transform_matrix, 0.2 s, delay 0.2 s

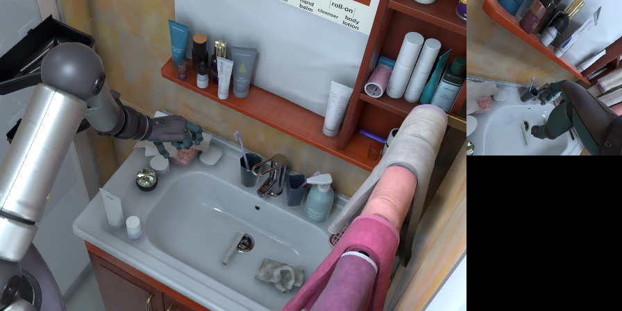R 577 264 334, 24 -16 -96, 95 -18 26, 66, tips 15 6 125, 24 87 125, 7 87 126, -10 40 66, -21 39 59. Camera 113 -543 1542, 37 47 -80, 82 -57 4
matrix: 0.212 0.948 0.236 0.577 0.971 -0.178 -0.157 0.264 -0.107 0.263 -0.959 0.334; gripper: 0.066; thumb: 0.015 0.006 0.125; index: 0.024 0.087 0.125; middle: 0.007 0.087 0.126; ring: -0.010 0.040 0.066; little: -0.021 0.039 0.059

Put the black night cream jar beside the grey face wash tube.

matrix: 0.431 0.886 0.173 0.521 0.890 -0.449 0.077 0.316 0.146 0.121 -0.982 0.247; little: -0.021 0.039 0.060
